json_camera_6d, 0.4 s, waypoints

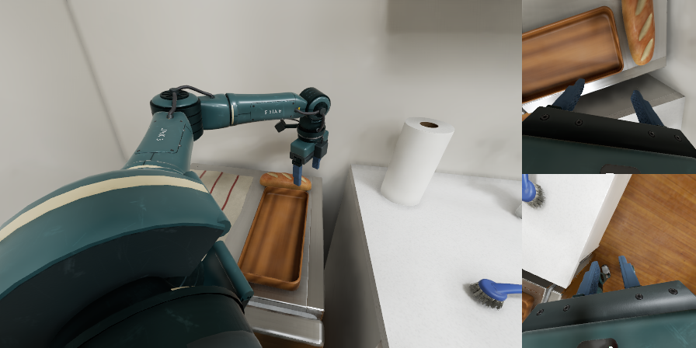R 357 277 241, 17 76 62, 48 49 -73, 35. L 133 -4 679, 6 76 65, 67 -51 54, 84. Base. Head 58 34. Camera 1372, 0 -83 -56
{"right": {"position": [0.357, 0.277, 0.241], "rotation": [0.862, -0.422, 0.283, 0.479, 0.489, -0.729], "gripper": 0.035}, "left": {"position": [0.133, -0.004, 0.679], "rotation": [-0.739, -0.405, 0.539, 0.672, -0.510, 0.538], "gripper": 0.084}, "base": [0.000, 0.000, 0.000], "head": [1.020, 0.592]}

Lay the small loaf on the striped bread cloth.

{"right": {"position": [0.364, 0.280, 0.290], "rotation": [0.858, -0.451, 0.245, 0.470, 0.497, -0.730], "gripper": 0.035}, "left": {"position": [0.088, -0.041, 0.783], "rotation": [-0.969, -0.147, 0.199, 0.245, -0.663, 0.708], "gripper": 0.084}, "base": [0.000, 0.000, 0.000], "head": [1.018, 0.592]}
